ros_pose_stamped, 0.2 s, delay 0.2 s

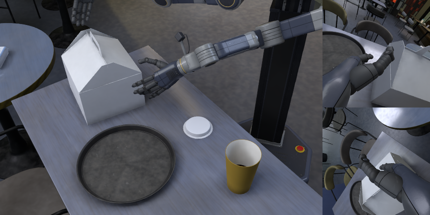R 276 -725 373, 80 54 -27, 19 -66 -73, 37, tips 89 74 75, 22 123 115, -1 127 121, -19 120 117, -33 108 99. L 365 -439 191, -36 -78 -51, -93 34 15, 45, tips 89 -73 74, 28 -129 111, 4 -137 116, -13 -120 116, -44 -107 99. Camera 1340 39 1044, -66 -30 -69, -36 93 -6
right_pose: {position: {x: 0.2764, y: -0.7246, z: 0.3729}, orientation: {x: -0.791, y: 0.105, z: -0.452, w: 0.399}}
right_gripper: {position: 0.0366}
right_thumb: {thumb_x: 0.0892, thumb_y: 0.0736, thumb_z: 0.0746}
right_index: {index_x: 0.0215, index_y: 0.1231, index_z: 0.1155}
right_middle: {middle_x: -0.0009, middle_y: 0.1273, middle_z: 0.1212}
right_ring: {ring_x: -0.0188, ring_y: 0.1199, ring_z: 0.1166}
right_little: {little_x: -0.0335, little_y: 0.1085, little_z: 0.0994}
left_pose: {position: {x: 0.3654, y: -0.4389, z: 0.1907}, orientation: {x: 0.528, y: -0.692, z: 0.228, w: 0.437}}
left_gripper: {position: 0.0449}
left_thumb: {thumb_x: 0.0892, thumb_y: -0.0731, thumb_z: 0.0744}
left_index: {index_x: 0.0284, index_y: -0.1294, index_z: 0.1109}
left_middle: {middle_x: 0.0040, middle_y: -0.1365, middle_z: 0.1158}
left_ring: {ring_x: -0.0129, ring_y: -0.1203, ring_z: 0.1163}
left_little: {little_x: -0.0438, little_y: -0.1069, little_z: 0.0994}

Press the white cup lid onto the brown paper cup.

right_pose: {position: {x: 0.3224, y: -0.6781, z: 0.3903}, orientation: {x: -0.789, y: -0.006, z: -0.470, w: 0.396}}
right_gripper: {position: 0.0373}
right_thumb: {thumb_x: 0.0898, thumb_y: 0.0727, thumb_z: 0.0741}
right_index: {index_x: 0.0216, index_y: 0.1234, index_z: 0.1160}
right_middle: {middle_x: -0.0010, middle_y: 0.1272, middle_z: 0.1212}
right_ring: {ring_x: -0.0185, ring_y: 0.1206, ring_z: 0.1160}
right_little: {little_x: -0.0338, little_y: 0.1098, little_z: 0.0990}
left_pose: {position: {x: 0.3781, y: -0.3911, z: 0.1735}, orientation: {x: 0.491, y: -0.785, z: 0.174, w: 0.336}}
left_index: {index_x: 0.0281, index_y: -0.1302, index_z: 0.1108}
left_ring: {ring_x: -0.0132, ring_y: -0.1208, ring_z: 0.1157}
left_little: {little_x: -0.0432, little_y: -0.1068, little_z: 0.0991}
